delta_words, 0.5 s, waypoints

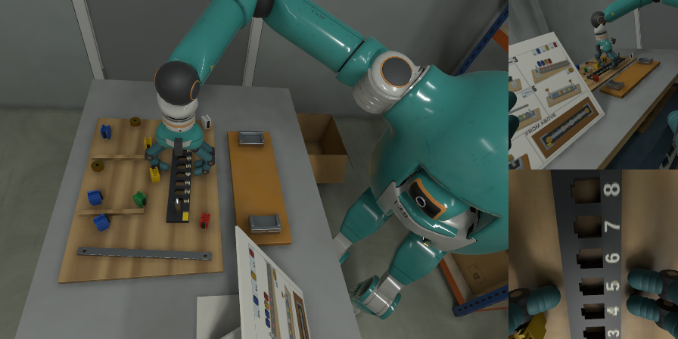R -78 576 441, 0 100 0, 100 0 8, 52, tips 0 -35 132, 12 35 133, -12 34 133. L 388 370 41, -80 20 56, 60 28 75, 126, tips 0 75 145, 12 -74 147, -12 -74 147. Base. Camera 1439, 12 78 62, 99 -15 0

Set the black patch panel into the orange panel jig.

R down 6 tipaway 0 close 2t500501499i500499499m500500500 L right 0 B500500500
